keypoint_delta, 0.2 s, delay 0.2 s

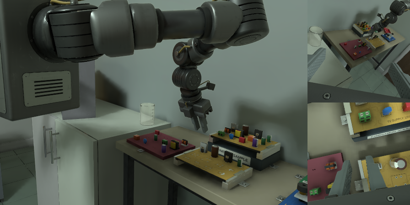R 181 276 894, 34 89 29, 65 0 -76, 26. L -427 53 1133, 94 28 -17, -13 -17 -98, 110. Base. Camera 387, 1 21 98, 100 -3 0

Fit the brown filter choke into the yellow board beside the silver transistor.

R456530564498500500498500500 L500501501500499499500499499 B500500500
